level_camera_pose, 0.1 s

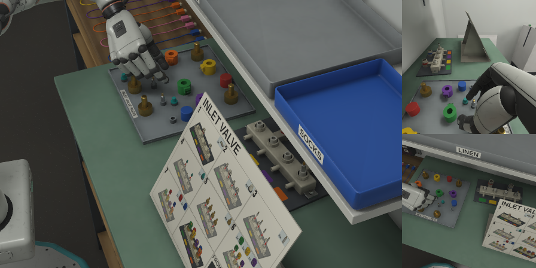R -131 1047 1401, 55 83 -1, 5 -4 -100, 23, tips 21 36 177, 21 98 178, 9 61 105, -14 57 94, -31 56 84. Base. Camera 1130, -2 68 74, 100 3 0
R467762600555583499505496400023t500500500i500500500m500500500r500500500l500500500 B500500500

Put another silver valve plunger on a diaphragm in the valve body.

R456762612556583502508497400022i500499500m499500500
